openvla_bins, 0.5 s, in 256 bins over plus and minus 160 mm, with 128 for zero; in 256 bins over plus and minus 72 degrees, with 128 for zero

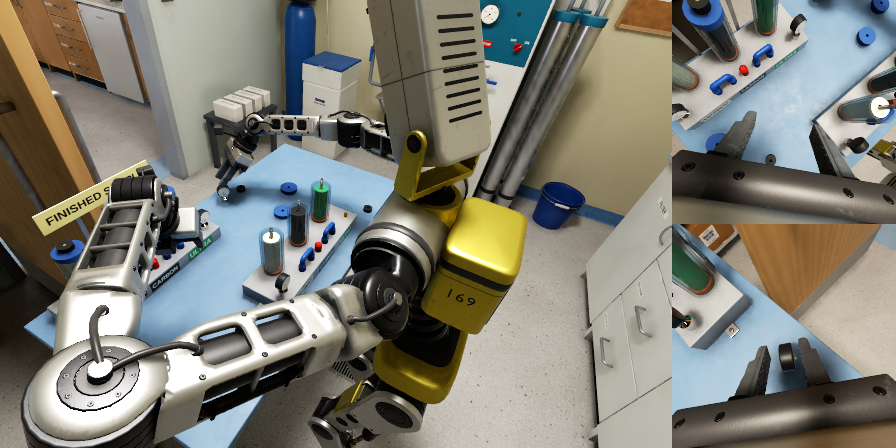R -359 -141 1077, -61 74 28, -45 -62 65, 36. L -307 38 669, -17 35 92, 98 -7 20, 67. Base. Camera 717, 8 -75 -66

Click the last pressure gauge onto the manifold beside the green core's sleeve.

125 152 148 128 128 128 68 128 128 128 128 128 128 155 128 128 128
